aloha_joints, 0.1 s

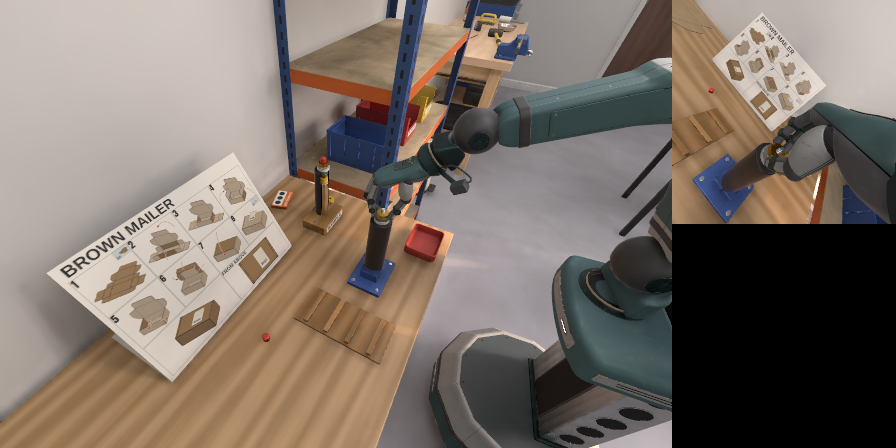R joints -9 6 106 26 2, 597 99 1007, 8 3 -100, 99 12 8, 18, tips 20 29 124, 25 64 126, 6 61 125. Torso joints 486. Base. Camera 525 598 1440, 24 -68 -70, -93 -36 3
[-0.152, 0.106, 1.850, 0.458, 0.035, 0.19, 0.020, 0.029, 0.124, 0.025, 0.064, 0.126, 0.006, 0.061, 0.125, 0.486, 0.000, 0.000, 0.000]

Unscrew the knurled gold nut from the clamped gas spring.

[-0.166, 0.117, 1.830, 0.475, -0.122, 0.03, 0.013, 0.055, 0.114, 0.022, 0.048, 0.120, 0.006, 0.053, 0.121, 0.486, 0.000, 0.000, 0.000]
